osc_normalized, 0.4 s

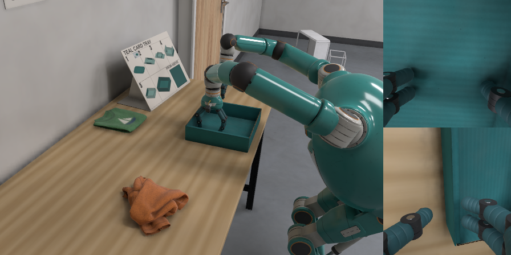R 547 -193 894, 0 23 -97, 3 97 23, 32, tips 0 -25 145, 12 24 147, -12 24 147. L 551 -16 819, 0 0 -100, 100 -3 0, 73, tips 0 46 146, 12 -45 146, -12 -44 146. Base. Camera 262 1285 1548, 24 -84 -48, -96 -29 3

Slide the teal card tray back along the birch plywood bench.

[0.000, 0.000, 0.000, 0.000, 0.000, 0.000, 0.49, 0.000, 0.000, 0.000, 0.000, 0.000, 0.000, 0.000, 0.000, 0.000, 0.000, 0.000, 0.000, 0.000, 0.000, 0.000, -0.17, 0.000, 0.000, -0.006, 0.000, 0.000, 0.000, 0.000, -0.006, 0.004, 0.105, 0.005, 0.000]
